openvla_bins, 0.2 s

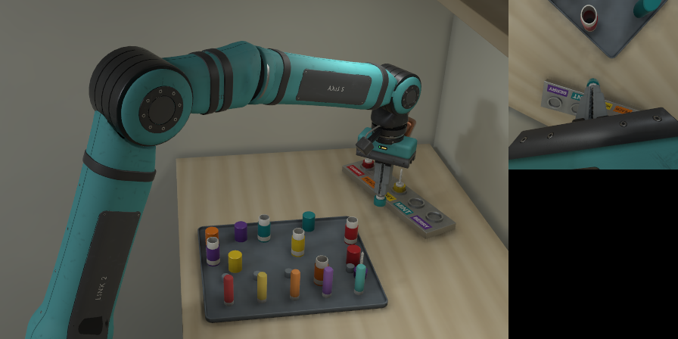R 268 38 1397, -1 86 50, -87 -25 42, 3. Camera 823, 0 -86 -51

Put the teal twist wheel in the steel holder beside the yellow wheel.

157 122 136 129 127 126 1
